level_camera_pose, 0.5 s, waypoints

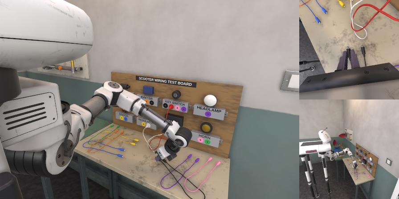R 62 511 647, -37 82 44, 76 0 65, 11. Base. Camera 563, 1 30 95, 100 -3 0
R515628412463582544576500565011 B500500500

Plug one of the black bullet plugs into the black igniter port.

R541594397482582555595500531000
